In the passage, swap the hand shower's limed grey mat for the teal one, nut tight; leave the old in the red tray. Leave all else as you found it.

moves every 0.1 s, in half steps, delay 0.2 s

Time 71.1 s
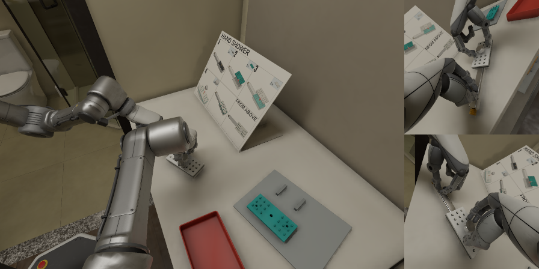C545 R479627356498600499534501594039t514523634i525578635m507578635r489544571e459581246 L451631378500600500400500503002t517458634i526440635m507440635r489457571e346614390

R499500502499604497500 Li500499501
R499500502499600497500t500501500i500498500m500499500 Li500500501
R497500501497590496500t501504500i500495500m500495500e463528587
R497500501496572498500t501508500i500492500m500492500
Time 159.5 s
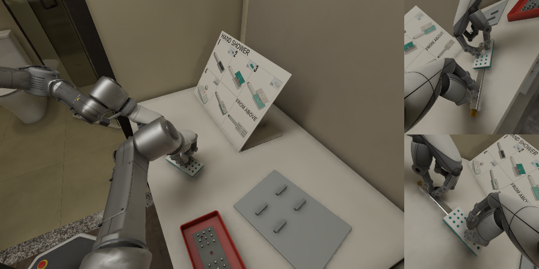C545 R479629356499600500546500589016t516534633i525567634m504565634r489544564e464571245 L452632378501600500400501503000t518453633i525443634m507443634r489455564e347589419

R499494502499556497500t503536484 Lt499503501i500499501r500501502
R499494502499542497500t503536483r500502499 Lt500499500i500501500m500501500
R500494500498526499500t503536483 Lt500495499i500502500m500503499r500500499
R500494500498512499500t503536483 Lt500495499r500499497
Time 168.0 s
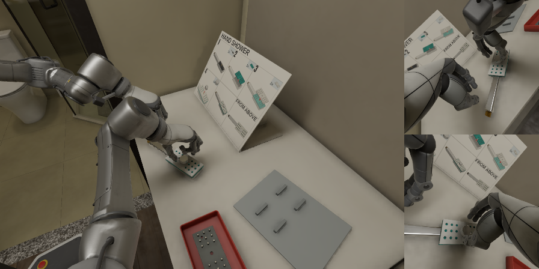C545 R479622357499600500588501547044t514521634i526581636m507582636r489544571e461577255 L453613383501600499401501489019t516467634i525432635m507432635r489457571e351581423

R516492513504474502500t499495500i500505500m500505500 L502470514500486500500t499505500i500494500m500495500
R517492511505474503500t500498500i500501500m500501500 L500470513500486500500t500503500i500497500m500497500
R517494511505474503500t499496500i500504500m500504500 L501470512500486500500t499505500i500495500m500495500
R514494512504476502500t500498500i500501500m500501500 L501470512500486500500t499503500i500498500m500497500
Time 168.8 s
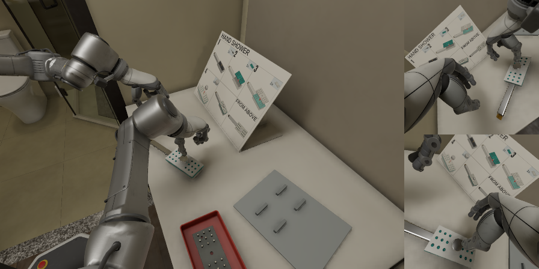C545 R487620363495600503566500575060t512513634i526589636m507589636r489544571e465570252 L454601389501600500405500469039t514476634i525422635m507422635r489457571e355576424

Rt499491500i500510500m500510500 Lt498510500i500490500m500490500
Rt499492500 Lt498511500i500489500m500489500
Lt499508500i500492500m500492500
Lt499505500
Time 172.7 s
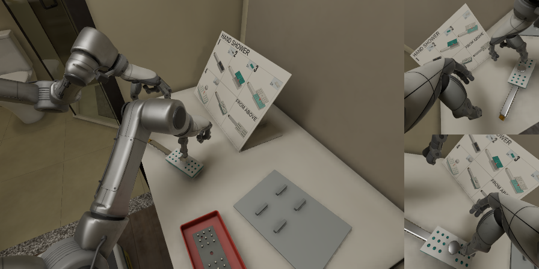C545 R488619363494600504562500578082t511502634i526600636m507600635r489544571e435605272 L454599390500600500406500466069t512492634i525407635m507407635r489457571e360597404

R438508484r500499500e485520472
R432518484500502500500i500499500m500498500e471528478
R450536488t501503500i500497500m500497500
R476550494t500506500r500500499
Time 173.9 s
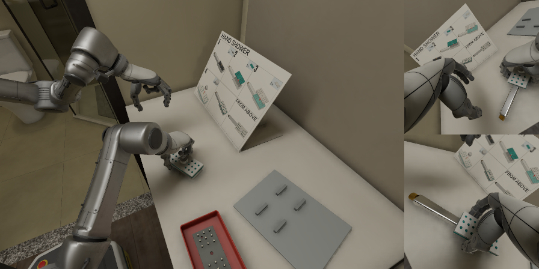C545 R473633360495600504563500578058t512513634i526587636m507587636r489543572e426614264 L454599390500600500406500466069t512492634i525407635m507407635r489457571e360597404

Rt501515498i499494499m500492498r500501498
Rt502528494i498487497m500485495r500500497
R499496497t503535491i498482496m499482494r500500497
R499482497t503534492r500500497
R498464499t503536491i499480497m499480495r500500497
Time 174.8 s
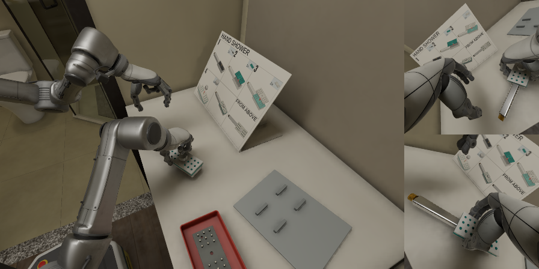C545 R473626360495600504563500578052t513515634i526583636m507583636r489543566e429612265 L454599390500600500406500466069t512492634i525407635m507407635r489457571e360597404

R498478499t503537490r500501497
Rt503537490
R498494499t503537490r500501498
Rt503537490
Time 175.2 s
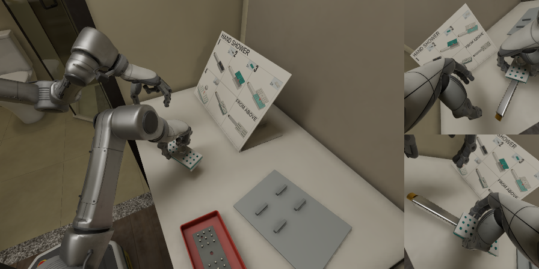C545 R473620360495600504563500578052t513515634i526583635m507583636r489545562e430611267 L454599390500600500406500466069t512492634i525407635m507407635r489457571e360597404

Rt503537490r500502499
Rt503537491
Rt503537491
Rt503537490 B501499500
Rt503538490
R499496497t503537490 B502498501
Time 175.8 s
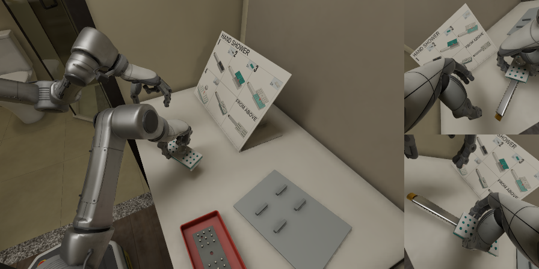C545 R473620361495600504563500578052t513515634i526583635m507583636r489547560e430611267 L454599390500600500406500466069t512492634i525407635m507407635r489457571e360597404

Rt503537490 B504497501
Rt503537490 B505497500
Rt503537490 B505496500
Rt503537490 B506495501
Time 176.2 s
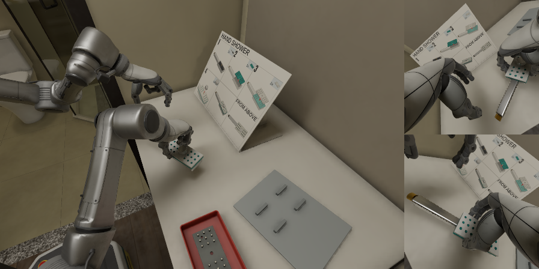C545 R475620360495600504563500578052t513515634i526583635m507583636r489547560e432611267 L456599390500600500406500466069t512492634i525407635m507407635r489457571e362597404

Rt503537490 B507495501
Rt503537490 B507495501
Rt503537490 B507494501
Rt503537491 B507494501
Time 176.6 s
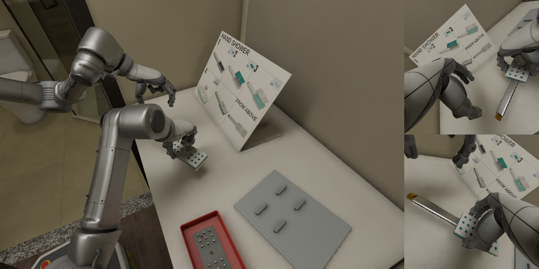C545 R478620360495600504563500578052t513515634i526583635m507583636r489547560e436611267 L459599390500600500406500466069t512492634i525407635m507407635r489457571e365597403

Rt503537491 B508494501
Rt503537490 B509493501
Rt503537490 B509493501
Rt503537490 B508494501
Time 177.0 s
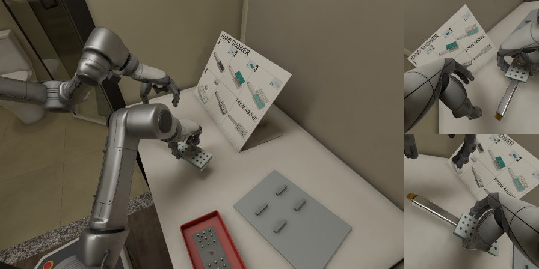C545 R481620360495600504562500578052t513515634i526583635m507583636r489547560e440611266 L463599390500600500406500465069t512492634i525407635m507407635r489457571e369597403

Rt503537490 B508494501
Rt503537490 B508493501
Rt503537490 B507494501
Rt503537491 B507495501
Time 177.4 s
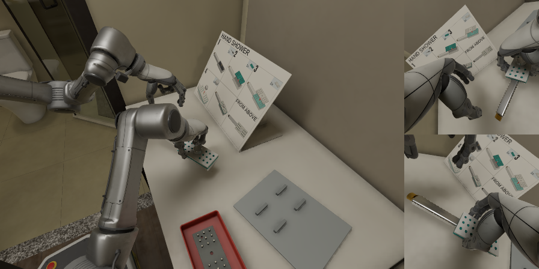C545 R486620360495600504562500578052t513515634i526583635m507583636r489547560e445611266 L467599390500600500406500465069t512492634i525407635m507407635r489457571e373597402

Rt503537491 B507495501
Rt503537490 B506495501
Rt503537490 B505495501
Rt503537490 B505496501
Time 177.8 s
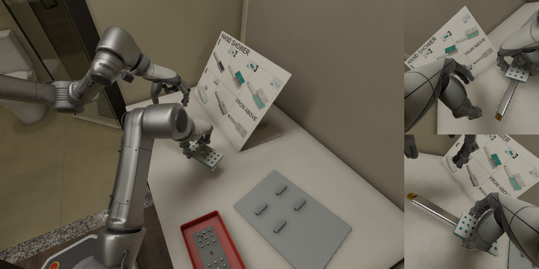C545 R490620360495600504562500579052t513515634i526583635m507583636r489547560e449611266 L471600390500600500406500465069t512492634i525407635m507407635r489457571e376597402

Rt503537490 B504497501
Rt503537491 B503498500
Rt503537491 B502498500
Rt503537490
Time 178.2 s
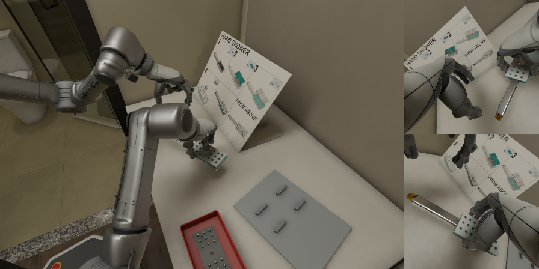C545 R492620360495600504562500579052t513515634i526583635m507583636r489547560e451611266 L473599390500600500407500465069t512492634i525407635m507407635r489457571e378597402

Rt503537490
Rt503537490 B501500500
Rt503537491 B502499500
Rt503537491 B503498500
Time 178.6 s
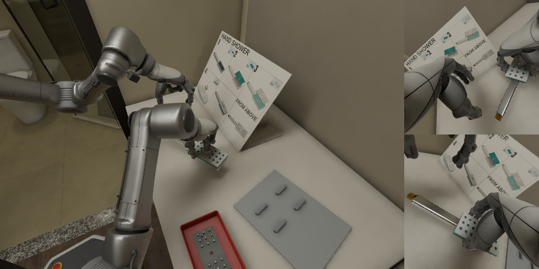C545 R492620360495600504562500579052t513515634i526583635m507583636r489547560e451611266 L473599390500600500407500464069t512492634i525407635m507407635r489457571e379597402

Rt503537490 B503497501
Rt503537490 B504497501
Rt503537490i497482496 B505496501
Rt503537491 B506495500
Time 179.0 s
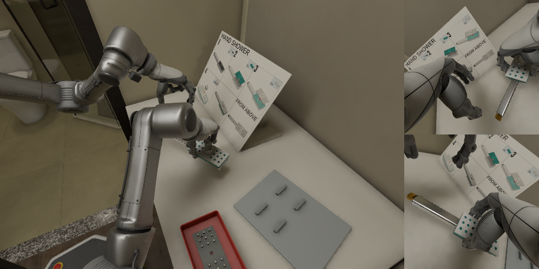C545 R494620361495600504562500579052t513515634i526583635m507583636r489547560e453611266 L475599390500600500407500464069t512492634i525407635m507407635r489457571e380597402

Rt503537490 B506495501
Rt503537490m500481494 B507495501
Rt503537490 B507494501
Rt503537490 B508494501
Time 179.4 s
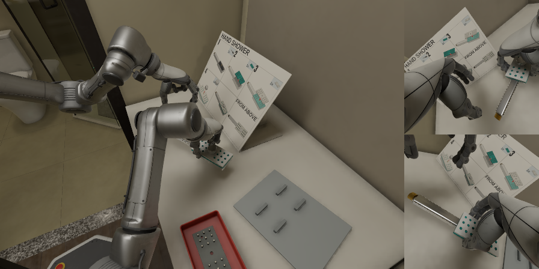C545 R497620360495600504561500579052t513515634i525583635m507583636r489547560e457611266 L478599390500600500407500464069t512492634i525407635m507407635r489457571e384597402

Rt503537490 B508494501
Rt503537490i499482496 B508494501
Rt503537490 B508493501
Rt503537490 B509493501
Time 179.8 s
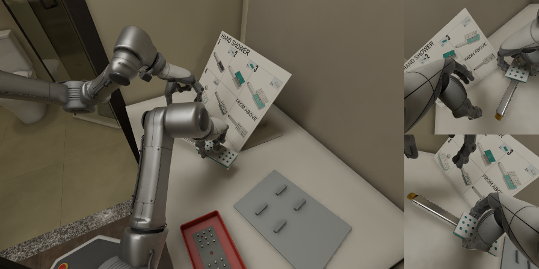C545 R501620361495600504561500579052t513515634i525583635m507583636r489547560e461611266 L482599390500600500407500464069t512492634i525407635m507407635r489457571e388597401

Rt503537491 B508494501
Rt503537491 B508494501
Rt503537490 B507494501
Rt503537490 B507494501
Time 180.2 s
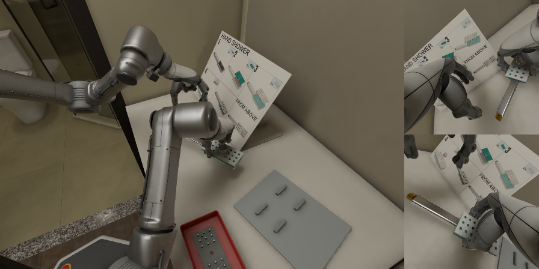C545 R506620361495600504561500579052t513515634i526583635m508583636r489547560e466611266 L487599390500600500407500464069t512492634i525407635m507407635r489457571e392597401

Rt503537490 B507495501
Rt503537491 B506496501
Rt503537491 B505496501
Rt503537491 B504496501
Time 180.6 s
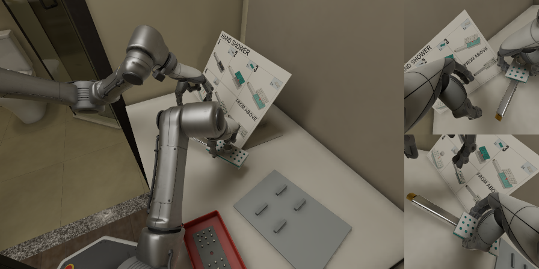C545 R509620361495600504561500580052t513515634i526583635m508583636r489547560e469611266 L490599390500600500407500463069t512492634i525407635m507407635r489457571e395597401

Rt503537490 B503497500
Rt503537490 B503498500
Rt503537490
Rt503537491
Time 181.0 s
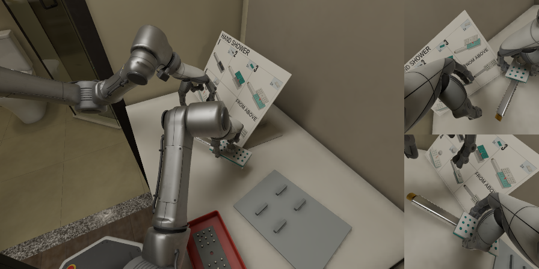C545 R511620361495600504561500580052t513515634i526583635m508583636r489547560e471611266 L492599390500600500407500463069t512492634i525407635m507407635r489457571e397597401

Rt503537491 B502498500
Rt503537491 B505496501
Rt503537491 B505496501
Rt503537491
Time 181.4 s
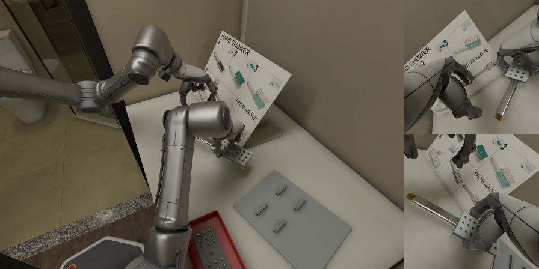C545 R512620361495600504560500580052t513515634i526583635m508583636r489547560e473611266 L492599390500600500407500463069t512492634i525407635m507407635r489457571e398597401

Rt503537490
Rt503538490
Rt503537490
Rt503537491
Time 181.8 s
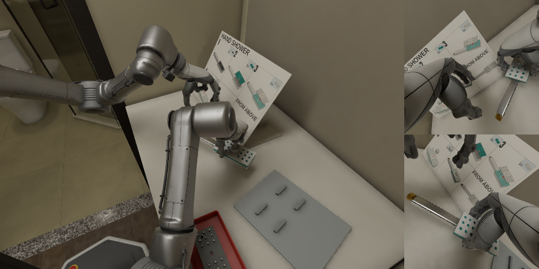C545 R514620361495600504560500580052t513515634i526583635m508583636r489547560e474611266 L494599390500600500407500463069t512492634i525407635m507407635r489457571e399597400

Rt503537491
Rt503537491
Rt503537491
Rt503537491
